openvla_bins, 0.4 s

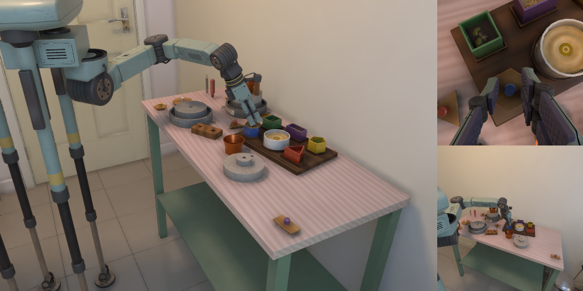R 122 -102 1346, 43 75 50, 17 47 -86, 28. Base. Camera 650, 0 -88 -48

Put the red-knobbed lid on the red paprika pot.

127 115 123 128 127 128 59 128 128 128
